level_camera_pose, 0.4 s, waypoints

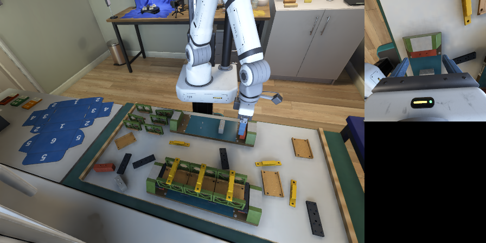R 193 513 468, 0 100 0, -34 0 -94, 89. Camera 599, -7 72 70, 100 10 0
R548628367500600500466500406089

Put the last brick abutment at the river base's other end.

R528618362500600500448500415089
